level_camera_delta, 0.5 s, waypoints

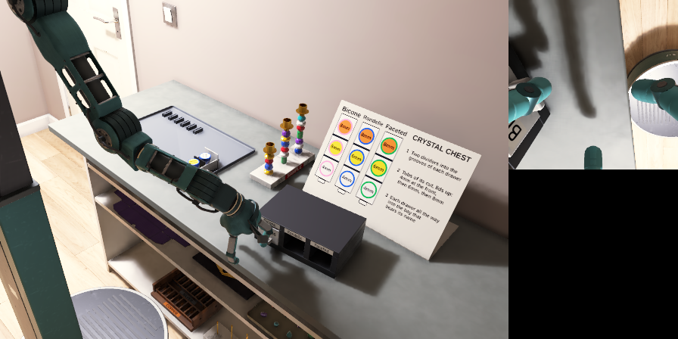R 0 842 870, 8 98 18, -99 10 -10, 82, tips 0 -50 153, 41 23 153, -44 25 153. Base. Camera 1728, 2 57 82, 100 -3 0

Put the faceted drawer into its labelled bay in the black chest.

R487465481500500500501t500500499i500500500m500500500 B500500500
